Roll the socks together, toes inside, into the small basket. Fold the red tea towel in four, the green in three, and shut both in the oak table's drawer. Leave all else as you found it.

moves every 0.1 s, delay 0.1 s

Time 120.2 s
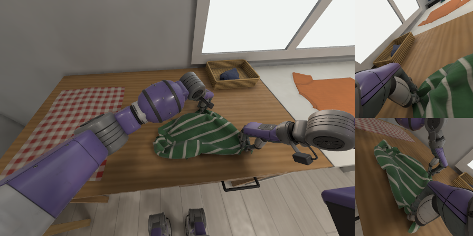C554 R564608293500599487439511579000t517538624i521549625m507549625r487547621e625518237 L532612344501600501433501426000t515462624i521450626m504451625r487453621e452570286 E494554

hold
hold
Re500502499
hold
R500496505501500501500 L498499500500499500500
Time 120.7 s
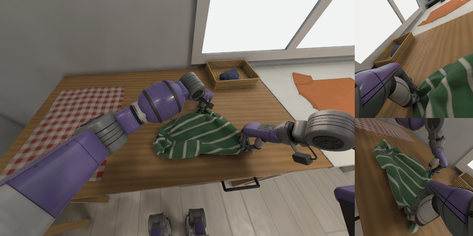C554 R564608293500599487439511579000t517538624i521549625m507549625r487547621e625520236 L532612344501600501433501426000t515462624i521450626m504451625r487453621e452570286 E494554

R499491512504499502500 L497492501501499499500
R499485519507499504500 L495482503502498498500
R498481524510499505500 L493474504503497498500
R498479527511498505500 L493471503503497498500
R498479527511498505500 L494471503503497497500
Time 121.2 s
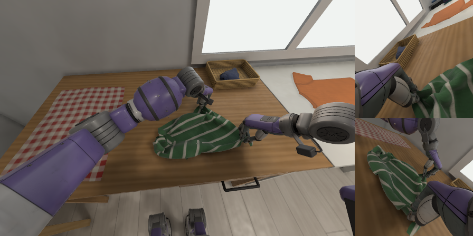C554 R563602300495600496438500578000t517538624i521549625m507549625r487547621e625519235 L530605345503600504435504424000t515461624i522450626m504451625r487453621e449569287 E494554

R498478527511498505500 L492471504504497497500
R496476526510498504500 L490472504504497497500
R493473525510499502500 L486470503505497497500e484491503
R491470524511499500500 L481465504507496497500
R488465523511500497500 L475462505508496497500
